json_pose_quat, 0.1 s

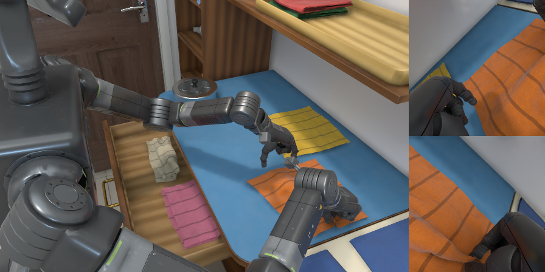R 632 -161 777, 3 0 -100, 99 13 3, 0, tips 15 38 125, 17 51 126, 7 45 62, -10 43 56, -22 41 51. L 587 43 820, 2 0 -100, -99 14 -2, 49, tips 15 -3 124, 15 -90 125, 6 -43 75, -10 -40 66, -21 -39 60. Base. Camera 158 -565 1470, 25 75 -61, 94 -33 -3
{"right": {"position": [0.632, -0.161, 0.777], "rotation": [0.010, 0.661, 0.750, 0.012], "gripper": 0.000, "thumb": [0.015, 0.038, 0.125], "index": [0.017, 0.051, 0.126], "middle": [0.007, 0.045, 0.062], "ring": [-0.010, 0.043, 0.056], "little": [-0.022, 0.041, 0.051]}, "left": {"position": [0.587, 0.043, 0.820], "rotation": [0.006, -0.657, 0.754, -0.006], "gripper": 0.049, "thumb": [0.015, -0.003, 0.124], "index": [0.015, -0.090, 0.125], "middle": [0.006, -0.043, 0.075], "ring": [-0.010, -0.040, 0.066], "little": [-0.021, -0.039, 0.060]}, "base": [0.000, 0.000, 0.000]}

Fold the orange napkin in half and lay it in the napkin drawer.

{"right": {"thumb": [0.016, 0.051, 0.121], "index": [0.018, 0.041, 0.122], "ring": [-0.010, 0.042, 0.056], "little": [-0.021, 0.041, 0.051]}, "left": {"position": [0.589, 0.042, 0.819], "index": [0.015, -0.091, 0.126], "ring": [-0.010, -0.041, 0.066]}}
